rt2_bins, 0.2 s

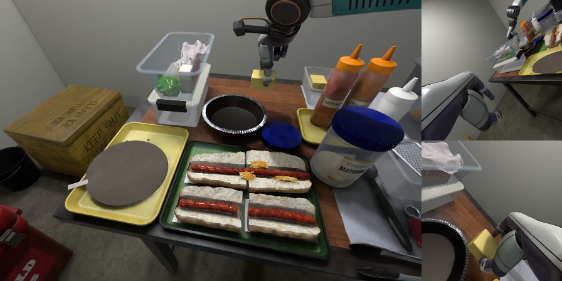R 678 -43 898, 5 -11 -99, 99 11 4, 23, tips 14 14 122, 15 72 123, 7 32 69, -8 28 64, -17 31 56. L 398 537 923, 29 -20 -93, -77 52 -36, 10, tips 15 -27 122, 15 -68 123, 6 -36 87, -9 -31 78, -19 -32 70. Camera 175 15 1131, 69 13 -71, 18 -98 0

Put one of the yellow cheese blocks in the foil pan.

0 111 158 122 128 127 155 233 128 128 128 128 128 128 128 128 128 128 128 128 128 128 128 128 128 128 128 128 128 227 128 128 128 128 128 128 128 128 128 128 128 128 128 128 128
